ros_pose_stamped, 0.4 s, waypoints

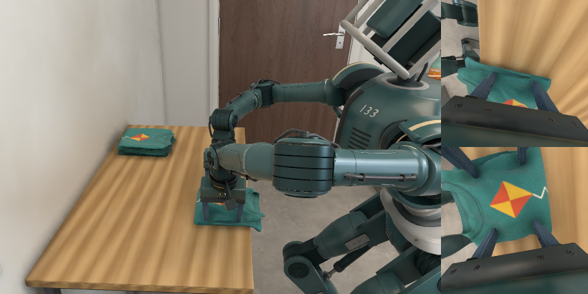R 450 -53 783, -1 20 -98, 100 -1 -1, 73. L 447 69 782, 0 -19 -98, 100 -1 1, 75. Base. Camera 434 819 1373, 2 -89 -46, -100 -3 1
right_pose: {position: {x: 0.4497, y: -0.0528, z: 0.7828}, orientation: {x: -0.707, y: -0.700, z: -0.069, w: 0.074}}
right_gripper: {position: 0.0733}
left_pose: {position: {x: 0.4470, y: 0.0688, z: 0.7816}, orientation: {x: 0.707, y: 0.701, z: -0.065, w: 0.069}}
left_gripper: {position: 0.0754}
base: {forward: 0.0000, left: 0.0000, turn_left: 0.000}

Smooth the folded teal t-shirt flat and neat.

right_pose: {position: {x: 0.4371, y: -0.0533, z: 0.7811}, orientation: {x: -0.707, y: -0.700, z: -0.066, w: 0.075}}
right_gripper: {position: 0.0732}
left_pose: {position: {x: 0.4347, y: 0.0696, z: 0.7798}, orientation: {x: 0.707, y: 0.701, z: -0.066, w: 0.068}}
base: {forward: 0.0002, left: 0.0000, turn_left: 0.000}
